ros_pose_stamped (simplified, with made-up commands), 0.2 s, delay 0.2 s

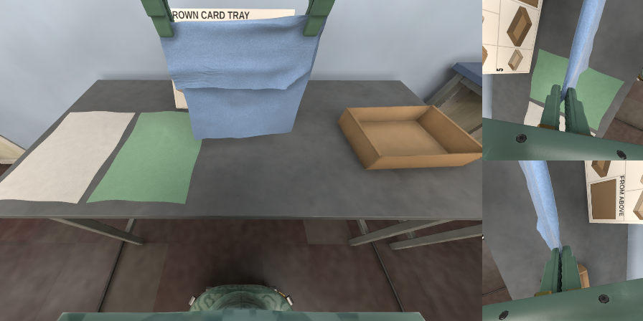R 532 -102 326, 34 2 -94, 94 5 34, 2. L 527 107 329, 33 1 -94, -94 -3 -34, 8. Base. Head 0 54. Camera 238 0 398, 58 0 -81, 0 -100 0
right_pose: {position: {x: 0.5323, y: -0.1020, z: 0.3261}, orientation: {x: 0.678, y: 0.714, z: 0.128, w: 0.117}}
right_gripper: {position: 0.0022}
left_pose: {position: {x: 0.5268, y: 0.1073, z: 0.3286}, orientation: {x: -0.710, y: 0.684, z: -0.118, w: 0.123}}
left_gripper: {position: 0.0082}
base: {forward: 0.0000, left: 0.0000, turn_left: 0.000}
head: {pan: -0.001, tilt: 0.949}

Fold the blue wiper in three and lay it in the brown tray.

right_pose: {position: {x: 0.5323, y: -0.1021, z: 0.3261}, orientation: {x: 0.678, y: 0.714, z: 0.128, w: 0.118}}
right_gripper: {position: 0.0000}
left_pose: {position: {x: 0.5265, y: 0.1073, z: 0.3348}, orientation: {x: -0.709, y: 0.684, z: -0.117, w: 0.123}}
left_gripper: {position: 0.0044}
base: {forward: 0.0000, left: 0.0001, turn_left: 0.000}
